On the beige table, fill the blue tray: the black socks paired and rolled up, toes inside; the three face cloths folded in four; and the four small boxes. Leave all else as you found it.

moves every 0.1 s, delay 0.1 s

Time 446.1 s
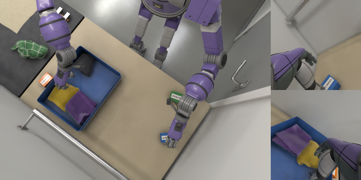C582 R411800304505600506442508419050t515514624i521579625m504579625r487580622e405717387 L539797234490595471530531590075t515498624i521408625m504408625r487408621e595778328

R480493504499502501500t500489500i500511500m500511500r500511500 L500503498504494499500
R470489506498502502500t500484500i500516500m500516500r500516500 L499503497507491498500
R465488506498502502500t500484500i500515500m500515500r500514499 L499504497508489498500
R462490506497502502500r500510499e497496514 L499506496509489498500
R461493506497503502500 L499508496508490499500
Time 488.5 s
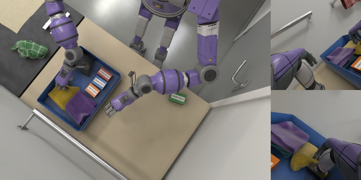C582 R404813300486597481443476421011t515534624i521560625m504560625r487559621e406740395 L470792270466591475573542553066t515494624i521413625m504413625r487413622e578763308

R492491488505500496500t500489500i500511501m500510501r500512500
R489493483506500496500t500486500i500515501m500514500r500512500e502490481
R486492479507500495500t500486500i501514500m500514500r500514500e504488476
R486495477507500495500t500490500i501509500m500510500r500511500e507491473
R486499478506500495500m500506500
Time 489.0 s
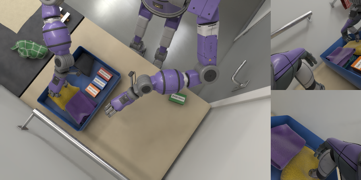C582 R399808293495600492442491419045t515517624i521577625m504576625r487575621e407734387 L470792270466591475573542553066t515494624i521413625m504413625r487413622e578763308

R490503484505500497500i500502500
R494503489
R497503495501501499500
hold
R499500501500500500500
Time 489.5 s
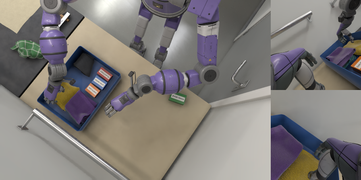C582 R395810286499600499441499419052t515513624i521580625m504580625r487580621e410734377 L470792270466591475573542553066t515494624i521413625m504413625r487413622e578763308

hold
R500500500
hold
R501504500
R501508500
R502512500
